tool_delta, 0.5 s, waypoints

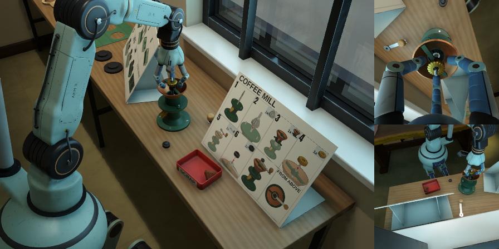R -59 803 1108, 0 100 1, -86 0 51, 48, tips 0 -32 146, 28 16 146, -28 16 147. Camera 988, 0 67 74, 100 1 0

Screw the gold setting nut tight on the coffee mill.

R500500500500500438489t500506500i497498500m506497500
